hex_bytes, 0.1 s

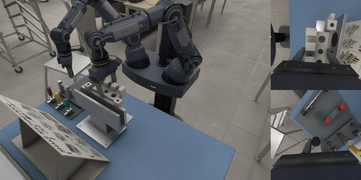R -358 613 842, 0 100 0, 23 0 -97, 29. L -115 526 609, 14 98 -10, -60 1 -80, 74. Base. Camera 710, 0 66 75, 100 0 0

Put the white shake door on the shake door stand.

800800800800800800FF27F881B8048008008006B6800800800
